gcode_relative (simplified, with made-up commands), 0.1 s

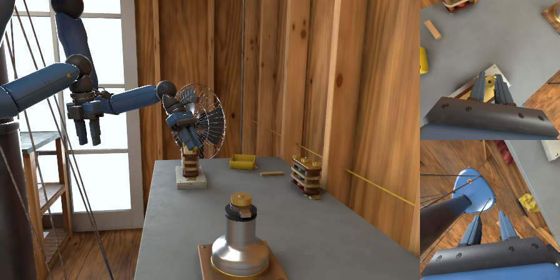R 197 -89 1033, 6 6 -100, 90 -43 3, 38. L 527 -30 998, 40 -41 -82, -71 -70 0, 24. Base. Camera 441 -1072 1227, 13 97 -20, 99 -14 0

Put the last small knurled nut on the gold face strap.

T2 G91 G1 X0.0 Y0.0 Z0.0 A0.2 B0.1 C0.0 S13.6
